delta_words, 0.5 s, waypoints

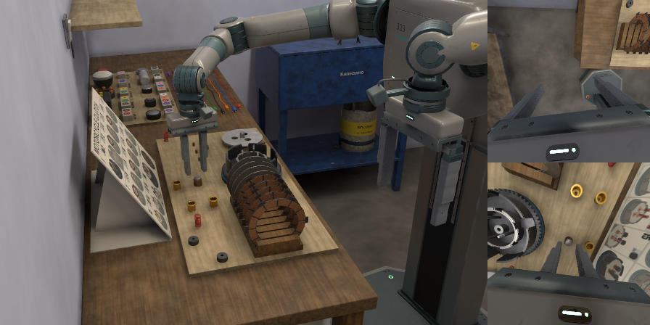R -148 690 1289, 0 100 0, -91 0 -41, 36. L 276 472 766, 0 100 0, -41 0 91, 128. Base. Camera 1552, -1 46 89, 100 2 0

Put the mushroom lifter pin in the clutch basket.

R right 2 down 18 away 1 L right 0 tipaway 0 B500500500
